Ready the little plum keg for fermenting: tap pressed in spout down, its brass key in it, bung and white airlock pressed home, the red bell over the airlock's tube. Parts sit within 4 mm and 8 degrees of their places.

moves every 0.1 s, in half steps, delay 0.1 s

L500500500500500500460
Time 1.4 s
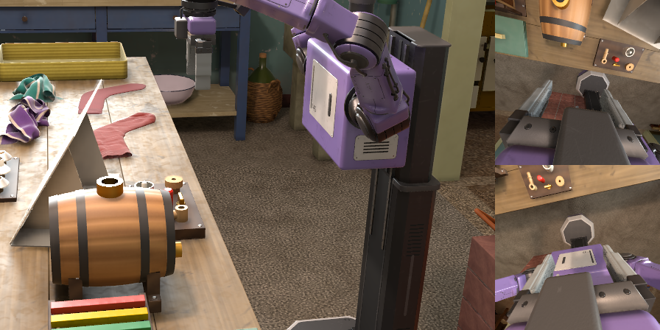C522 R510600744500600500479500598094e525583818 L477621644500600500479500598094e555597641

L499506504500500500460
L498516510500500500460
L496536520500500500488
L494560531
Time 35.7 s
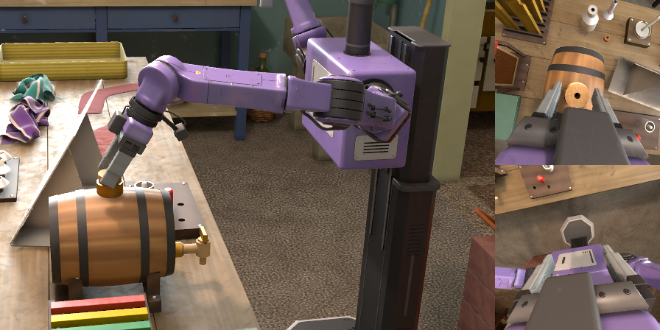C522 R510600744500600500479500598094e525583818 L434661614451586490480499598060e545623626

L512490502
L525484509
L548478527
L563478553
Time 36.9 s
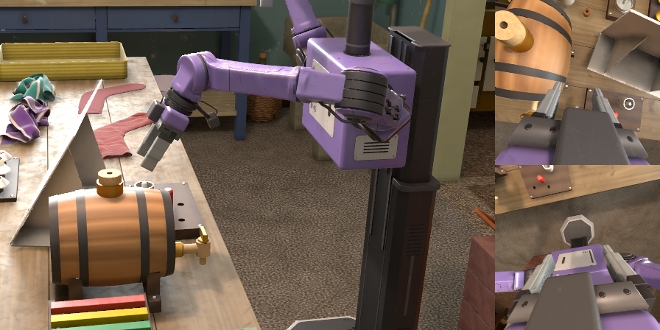C522 R510600744500600500479500598094e525583818 L449668652451586490479500598060e555618624

L502560627e443478542
L498562626e435480551
L496560626e429482560
L492562625e426488569
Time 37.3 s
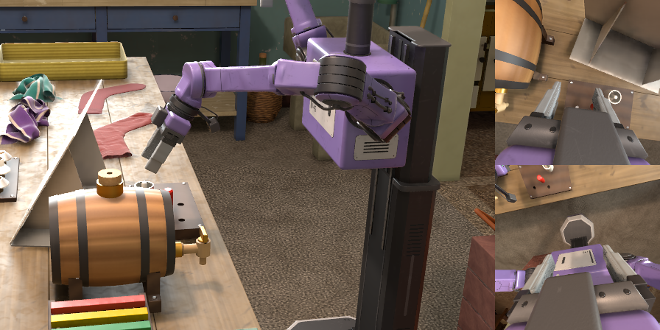C522 R510600744500600500479500598094e525583818 L449680676451586490480500598063e542613634

L490560624e424494577
L487562622e423500583
L481562608e427510582
L476562591e435520573
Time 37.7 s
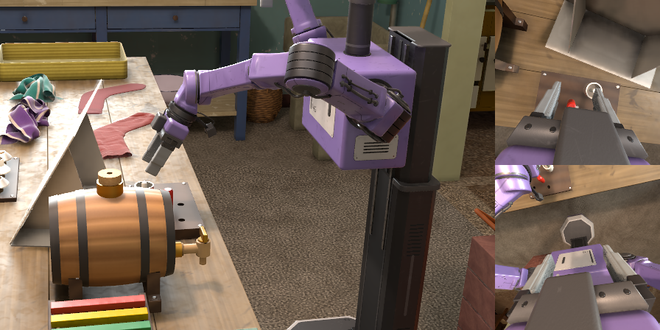C522 R510600744500600500479500598094e525583818 L446691698451586490480500598063e528613648

L473552558e451526552
L474540528500500500500
L482522507
hold
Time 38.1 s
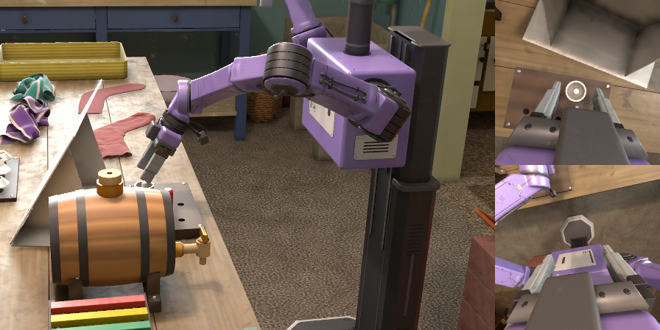C522 R510600744500600500479500598094e525583818 L442699705451587490480500598063e522616654

hold
hold
L500506498
L500516498
L500534498
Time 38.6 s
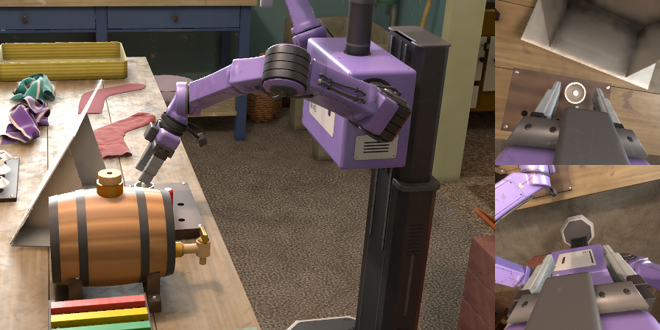C522 R510600744500600500479500598094e525583818 L442700705451586490480500598063e521617655

L498544500
L498542500
L498532500
L500516498e497514495
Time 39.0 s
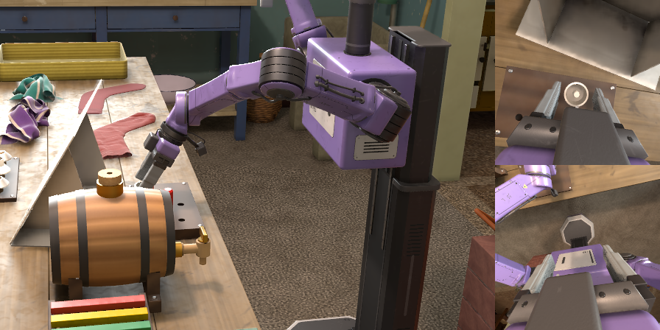C522 R510600744500600500479500598094e525583818 L441707705451587490480500598063e518620656

Le499510494
hold
L500500500500500500477
hold
